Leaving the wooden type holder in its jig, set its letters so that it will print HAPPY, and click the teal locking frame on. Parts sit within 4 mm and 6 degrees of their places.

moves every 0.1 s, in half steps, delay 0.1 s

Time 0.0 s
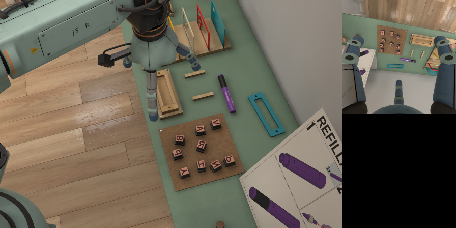C559 R485670370501600500510500599142t500418647i571541647m429541647e417603315

hold
B502503500
B507509500
B513518500
B517525500
B520528500
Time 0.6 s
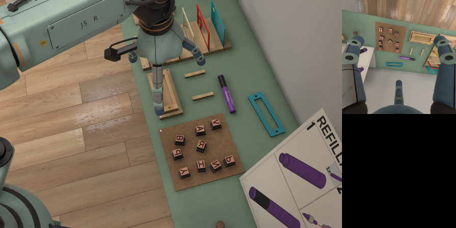C559 R490670376501600500510500599142t500418647i571541647m429541647e423603321

B520527500
B517524500
B512517500
B506508500
hold
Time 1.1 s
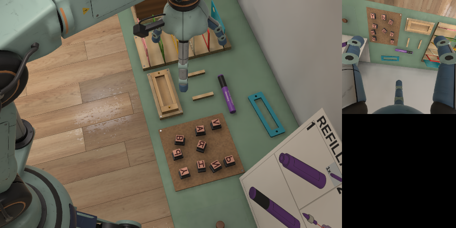C559 R500670387500600500510500599142t500418647i571541647m429541647e431603331

hold
hold
hold
hold
hold
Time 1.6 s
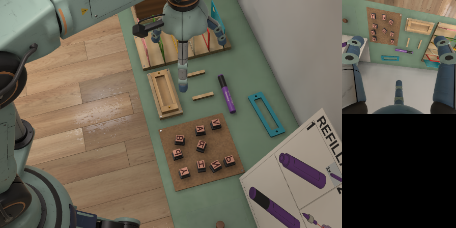C559 R499670386501600500510500599142t500418647i571541647m429541647e431603331

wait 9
Rt500502500i497498500m503498500
Rt500505500i493496501m507496501
Rt500525506i476486506m524486506
Rt500535507i476487505m524487505
Rt500535505i476487503m524487503
Rt500539497i476486500m524486500
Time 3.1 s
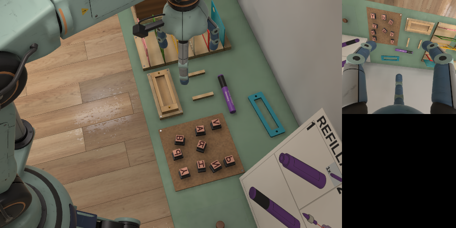C559 R499670386501600500510500599087t500452653i546527652m454527652e432603331

Rt500541489i480488498m520488498
Rt500540483i484491497m516491497
Rt500536477i490494496m510494496
Rt500530471i494496496m506496496
Rt500524474
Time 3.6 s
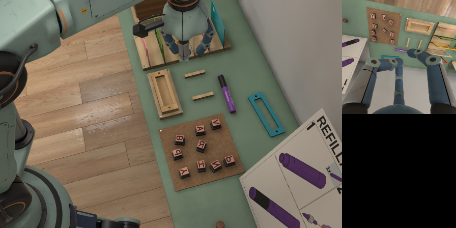C559 R499670386501600500510500599025t500506633i524514649m476514648e432603331

Rt500517479
Rt500509484
R501500496500504500500
R501500492500508500500t500501493
R502500486500514500500t500499496
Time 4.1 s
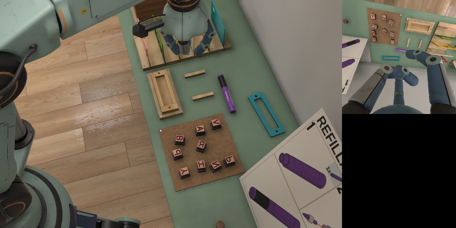C559 R499670386501600500512500599036t500528603i522512646m478512646e431603331

R502500482500522500500
R503500476500528500500
R504500472500532500500
R504504470500534500500
R504512470500532500500
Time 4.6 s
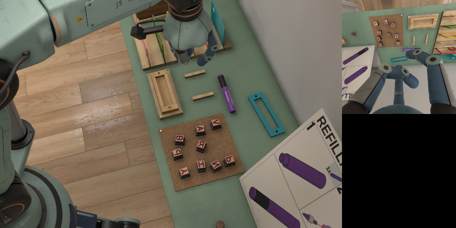C559 R500670379501600500536499593035t500527600i522512646m478512646e430603328

R504526472500532500500t500501501
R504540472498534500500
R504554470498534500500t500501502
R504562470500532500500
R504566470500532500500
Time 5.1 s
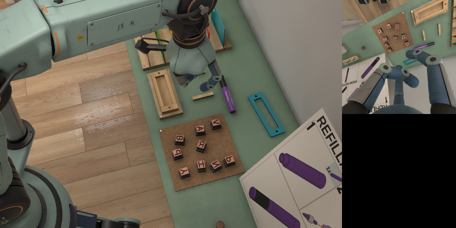C559 R501681371500600500563500577036t500528601i522512646m478512646e428602326

R504566472500532500500
R506566472500532500500
R506566470500534500500
R504566470500534500500
R504564472500532500500
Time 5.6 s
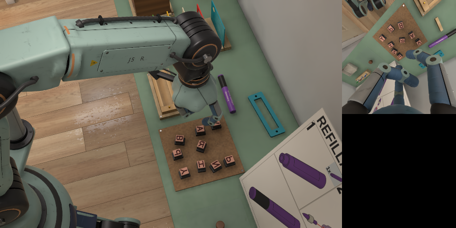C559 R502701363500600500586500551036t500529602i522512646m478512646e432603326

R504568470498532500500
R504568470498532498500
R504566472500532498500
R504564472500532500500
R503560476500526500500
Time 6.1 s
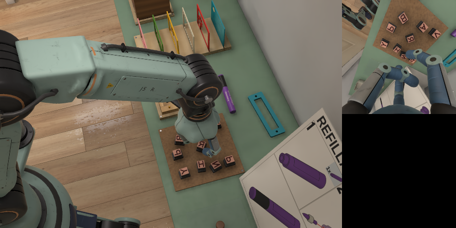C559 R503719355500600500597500523036t500529602i522512646m478512646e438606327

R502556484500518498500
R501540492500510498500
R501524496500504500500
R500510498
hold
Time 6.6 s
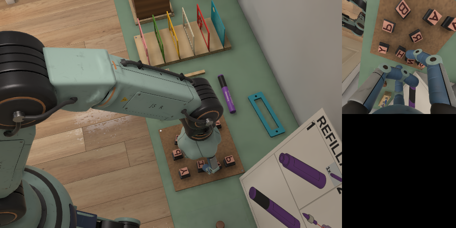C559 R503729352500600500599500514036t500528602i522512646m478512646e443608328

R500500500
hold
R500502500
R496506499
R492512499
R494524499
R498530500
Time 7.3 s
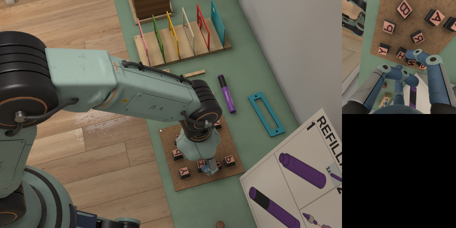C559 R502731352500600500599500514036t500528602i522512646m478512646e444609328

R500526500
R500518500
hold
R500502500
hold
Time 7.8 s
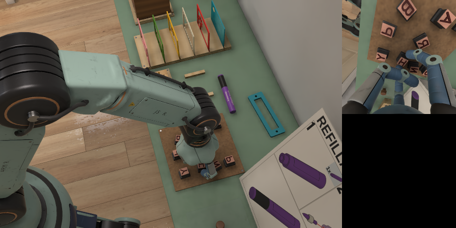C559 R502736352500600500599500514036t500529602i522512646m478512646e447610329

hold
Ri493497500m507496500
hold
Ri494497500m506497500
hold
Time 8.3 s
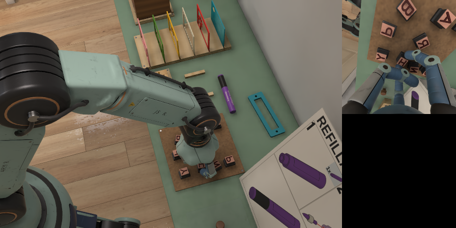C559 R502736352500600500599500514029t500529602i517510647m483509647e447610329

Ri496497499m504499499
Ri494497499m506498499
Ri493497498m507498498
Ri492497498m508498498
Ri491498497m509499497
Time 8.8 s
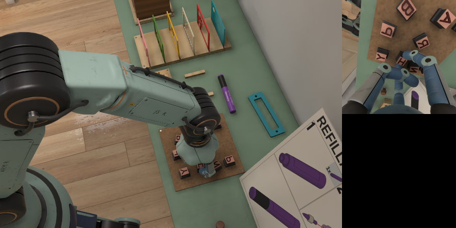C559 R502736352500600500599500514027t500528602i516508647m484508647e447610329

Ri490500496m509499496
hold
hold
R500492500
R500480500
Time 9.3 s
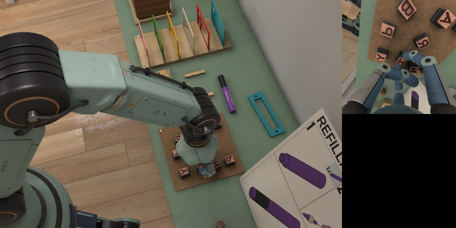C559 R502735352500600500599500514027t500528602i515508647m484508647e446610329

R498462504500496500500
R495452509500490500500
R491456523500476500500
R487470539500460500500
R481484554500444500500
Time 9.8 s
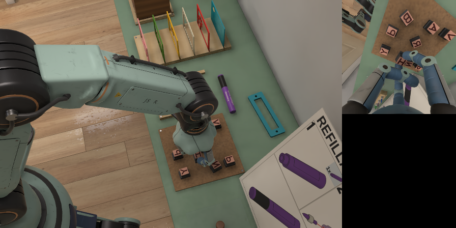C559 R501725356500600500596500527027t500529602i515508647m484508647e441607328

R474496565500430500500
R472500573500424500500
R472500575500422502500
R472500575500420502500
R472500573502422500500
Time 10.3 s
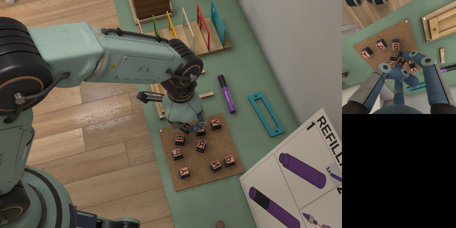C559 R493724376500600499551501586027t500529602i515508647m484508647e440607334

R470502575502420500500
R471500573502422500500
R475500565500432500500
R481502554500442500500
R487506539502460502500
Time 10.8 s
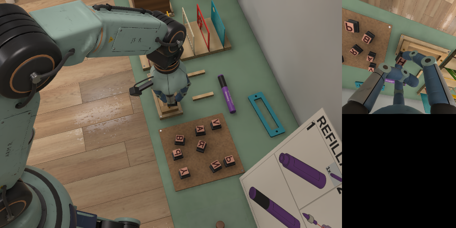C559 R486724395501600499485501599027t500528602i515508647m484508647e440609342

R491512523502476502500
R495516509502488500500
R500518502
hold
R500504500
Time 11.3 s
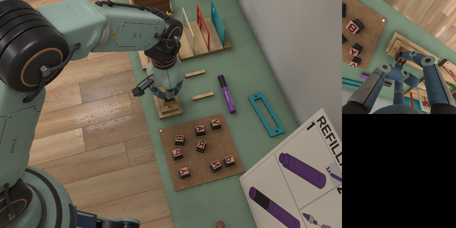C559 R485728398500600500474500597027t500529602i515508647m484508647e442611345

hold
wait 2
R498502500
R496504498498502500500
R494506497
R492506499
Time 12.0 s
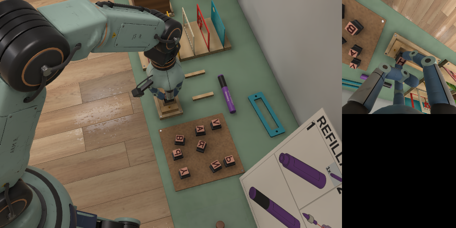C559 R484729398500600500475500597027t500529602i515508647m484508647e442611345

R494506499500502502500
R498504500
R502504500500500500500
R502504500
R500504500
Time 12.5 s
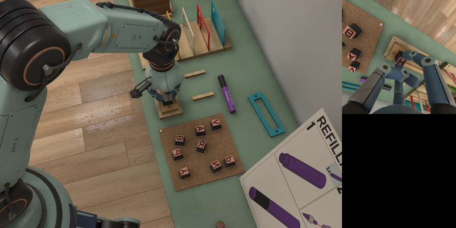C559 R483730398500600499476501597027t500529602i515508647m484508647e442611346

R500504502
R500506502
R500506500
R500506498
R501506496
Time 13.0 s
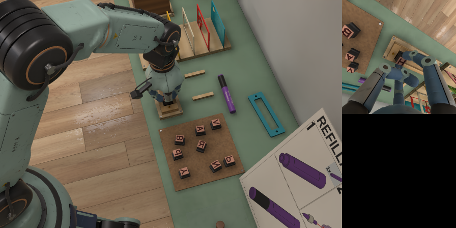C559 R483731398500600499475501597027t500528602i515508647m484508647e443612346

R501506496
hold
hold
hold
Ri505503500m495503500
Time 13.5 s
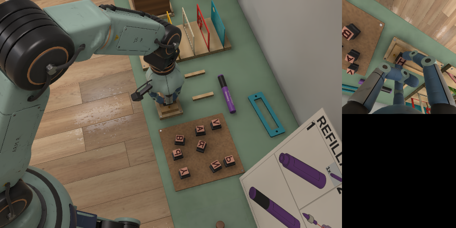C559 R483732397500600499475501597027t500528602i515508647m484508647e443612346

Ri508505500m492505500
Ri510506500m490506500
Ri505503500m495503500
Ri499500500m501500500
Ri496498500m504498500
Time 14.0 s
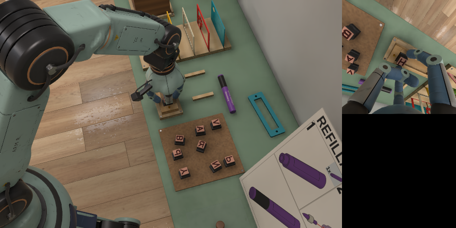C559 R483732397500600499475501597040t500529602i524513647m475513647e443612346

Rm504498500
hold
hold
R500490500m501500500
R500480498
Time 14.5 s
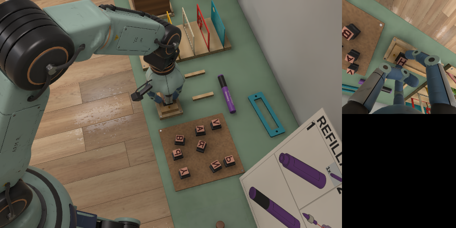C559 R483732397500600499475501597034t500528602i520511647m480511647e443612346

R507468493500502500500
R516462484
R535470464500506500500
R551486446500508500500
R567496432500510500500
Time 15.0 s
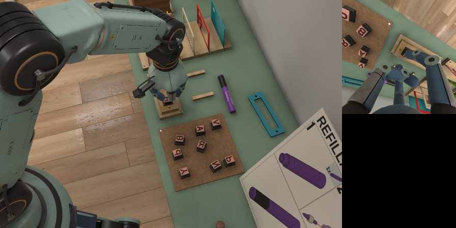C559 R489724391500600499479500598034t500528602i520511647m480511647e442610340

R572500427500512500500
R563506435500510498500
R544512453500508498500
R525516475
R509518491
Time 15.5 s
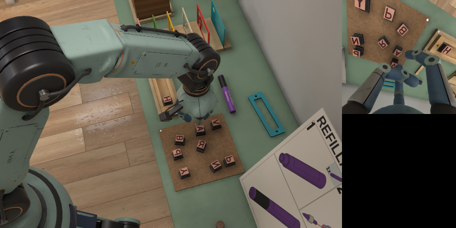C559 R504726376500600500487500599034t500529602i520511647m480511647e447612336

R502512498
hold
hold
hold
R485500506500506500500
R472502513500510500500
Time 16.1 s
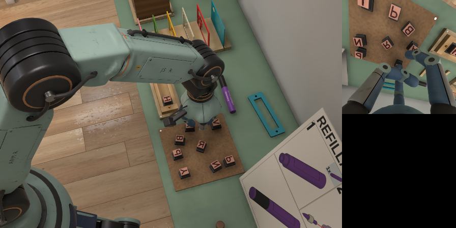C559 R505728375500600500487500599034t500529602i520511647m480511647e448612337

R466502516500512500500
R468502514500512500500
R483500508
R496500503
hold
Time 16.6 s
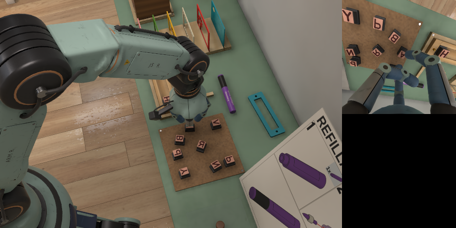C559 R498728378501600500496500600034t500529602i520511647m480511647e444610337

hold
R500506498
R498514498
R500526500
R500532500500502500500
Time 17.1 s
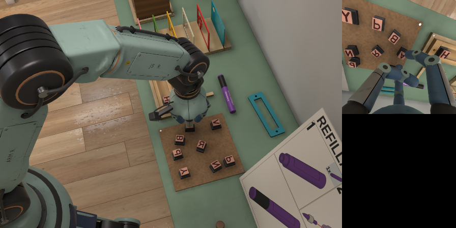C559 R498730378500600500496500600033t500528602i520511647m480511647e445611337

R500526500
R500518500
R500510500
hold
hold
